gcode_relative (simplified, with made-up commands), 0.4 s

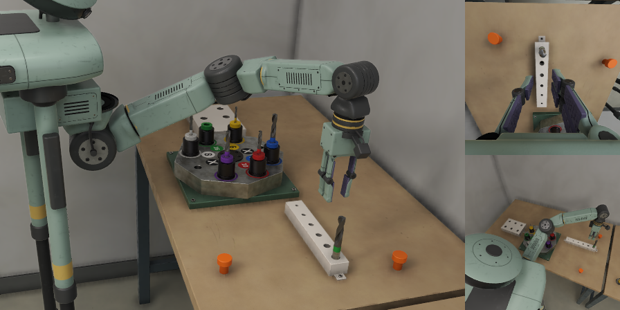R 630 -437 178, -2 1 -100, -98 19 2, 34. Base. Camera -100 -1281 787, 44 78 -44, 88 -46 5

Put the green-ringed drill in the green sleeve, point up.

G91 G1 X-5.1 Y-29.0 Z-10.4
